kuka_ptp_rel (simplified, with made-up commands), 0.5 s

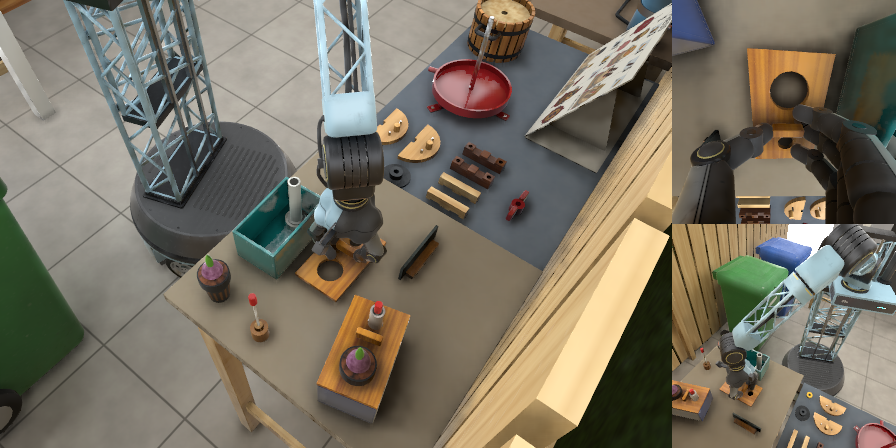R joints 26 62 -25 81 35 49 134, 642 -492 41, -1 10 -100, -95 32 4, 38, tips 0 -26 174, 30 19 175, 0 36 179, -30 21 175. Torso joints 620. Camera 775 -1031 901, -17 55 -82, 95 32 2

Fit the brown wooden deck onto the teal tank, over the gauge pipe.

PTP_REL {A1 -1.23, A2 -5.99, A3 -2.13, A4 2.34, A5 -1.98, A6 3.95, A7 0.26}
GRIP(23.2)
SET_thumb({thumb_x 0.0, thumb_y -7.9, thumb_z 4.0})
SET_index({index_x 0.0, index_y 1.2, index_z 1.2})
SET_middle({middle_x 0.0, middle_y 2.6, middle_z 1.1})
SET_ring({ring_x 0.0, ring_y 0.8, ring_z 1.3})
